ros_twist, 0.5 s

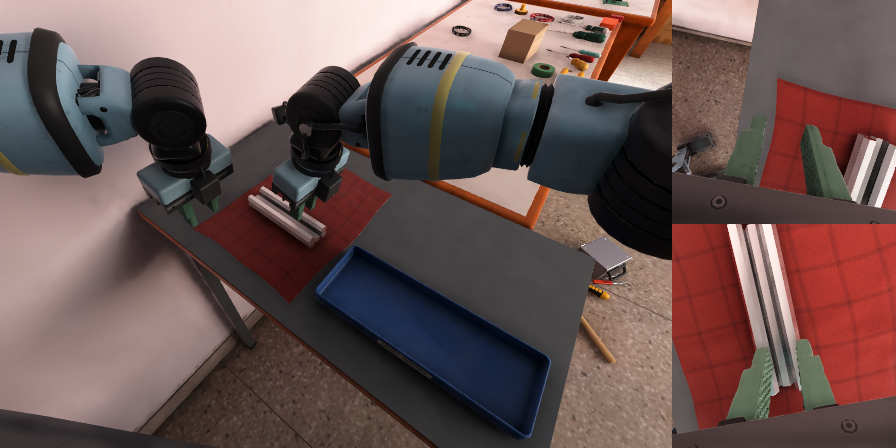R 561 118 56, 13 24 -96, 86 -51 -1, 22. L 519 278 68, 11 21 -97, 87 -50 -1, 31. Base. Head 8 50. Camera 212 11 442, 64 9 -77, 14 -99 0

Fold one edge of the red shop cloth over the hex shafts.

right_twist: {linear: {x: -0.187, y: 0.033, z: 0.006}, angular: {x: -0.02, y: 0.01, z: 0.02}}
right_gripper: {position: 0.030}
left_twist: {linear: {x: -0.003, y: -0.012, z: -0.015}, angular: {x: 0.02, y: -0.02, z: 0.00}}
left_gripper: {position: 0.031}
cmd_vel: {linear: {x: 0.000, y: 0.000}, angular: {z: 0.000}}
head: {pan: 0.00, tilt: 0.00}
